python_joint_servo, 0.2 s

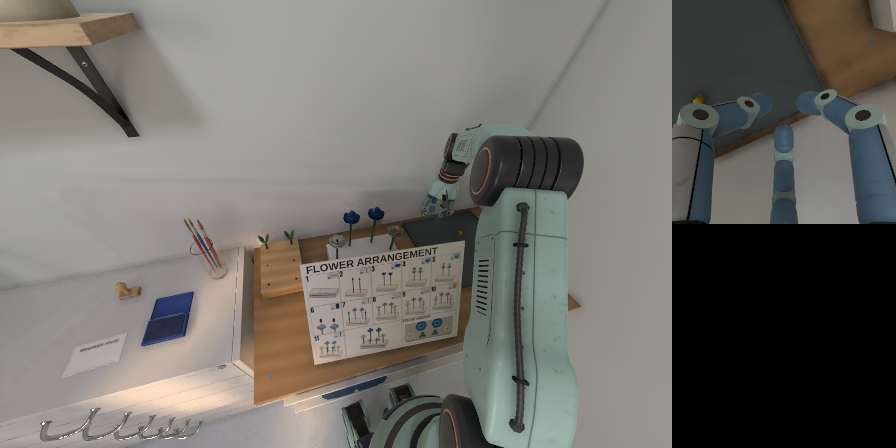R joints 31 41 69 6 63 -61, 515 -314 950, 0 1 -100, 89 46 1, 26, tips 0 -21 146, 19 10 147, -18 10 147. Torso joints 259. Base. Camera 51 187 1509, 66 -20 -72, -28 -96 0
arm.servo_j([0.544, 0.707, 1.209, 0.099, 1.097, -1.057])
arm.gripper.move(0.026)
arm.move_thumb(0.000, -0.021, 0.146)
arm.move_index(0.019, 0.010, 0.147)
arm.move_middle(-0.018, 0.010, 0.147)
torso.move(0.259)
base.move(0.000, 0.000, 0.000)

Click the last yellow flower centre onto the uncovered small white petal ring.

arm.servo_j([0.599, 0.807, 1.094, 0.099, 1.107, -1.059])
arm.move_middle(-0.018, 0.011, 0.147)
